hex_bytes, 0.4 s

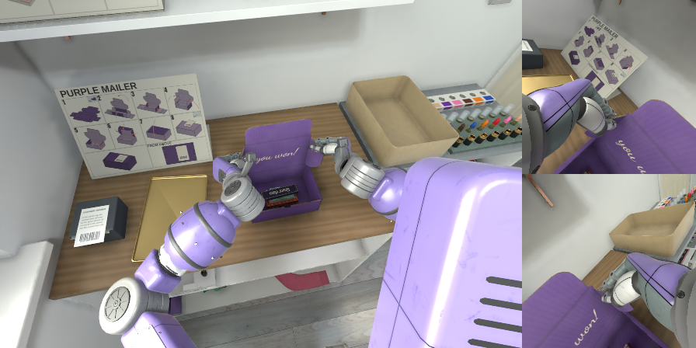R 160 567 496, -66 52 54, 70 16 69, 0, tips 15 38 125, 25 50 125, 5 51 124, -14 50 122. L -59 567 450, 38 53 76, 92 -16 -35, 0, tips 15 -36 124, 23 -48 125, 5 -50 125, -12 -51 121. Base. Camera 1548, 0 82 57, 100 0 0

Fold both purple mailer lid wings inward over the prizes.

7FB7BE81E6FA89A998FFF80E7F97FF8027F68007F280E7F78008008007FF8468219038AE667FFF80D7F680080080080080080080080080E7F4800800800
